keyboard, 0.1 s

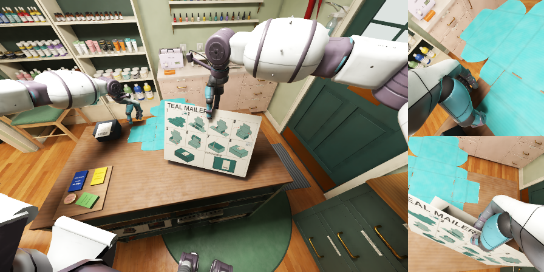R 24 380 459, -16 83 -53, 24 56 80, 0, tips 21 47 153, 29 64 154, 6 66 153. L -454 598 675, -6 94 -33, -18 -33 -92, 65, tips 21 -15 154, 30 -101 155, 6 -100 155. Base. Head 14 49. Camera 660, 0 75 66, 100 0 0

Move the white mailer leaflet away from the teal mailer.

R> d25 w10 e5
